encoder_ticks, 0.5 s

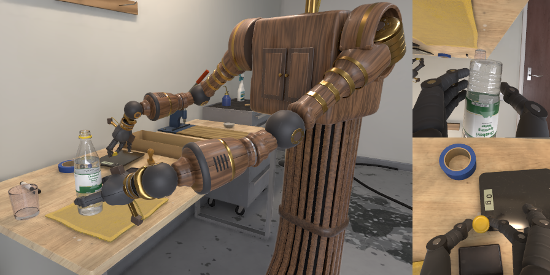R joints -4 53 92 25 -74 157, 480 -647 85, 23 -45 -86, -88 -48 2, 25, tips 0 -23 145, 23 78 144, 0 20 146, -23 86 142. L joints 46 -15 35 -121 56 5, 746 -130 158, 33 -87 -37, 93 36 0, 54, tips 0 41 144, 23 -29 146, 0 -30 147, -23 -31 147. Torso joints 910. Camera 967 584 499, -62 -74 -26, -77 64 1
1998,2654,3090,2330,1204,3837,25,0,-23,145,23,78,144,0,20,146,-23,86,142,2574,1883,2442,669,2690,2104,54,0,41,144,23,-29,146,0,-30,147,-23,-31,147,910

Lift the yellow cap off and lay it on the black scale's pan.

1898,2748,3054,2288,1258,3936,10,0,-7,139,23,78,145,0,-4,137,-23,86,142,2571,1883,2449,668,2692,2107,39,0,29,143,23,-24,145,0,-24,145,-23,-23,145,910
